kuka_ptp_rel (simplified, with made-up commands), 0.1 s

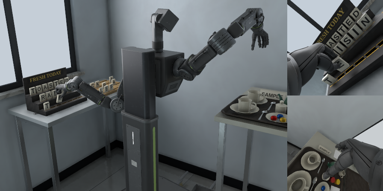R joints 33 131 -11 104 129 -69 3, 359 -439 420, 0 0 -100, 100 0 0, 81, tips 13 -10 103, 18 89 104, 3 90 105, -11 90 102, -24 88 86. L joints -25 0 136 108 45 -63 -28, -269 593 80, -18 45 -88, 10 -88 -47, 5, tips 12 -29 104, 19 -47 105, 5 -48 105, -9 -36 47, -18 -35 43. Torso joints 677. Base. Camera -1222 -1163 713, 67 67 -32, 70 -71 -3

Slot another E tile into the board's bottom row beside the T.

L: PTP_REL {A1 -0.85, A2 0.16, A3 0.25, A4 -1.80, A5 1.01, A6 0.55, A7 -1.07}
L: GRIP(0.0)
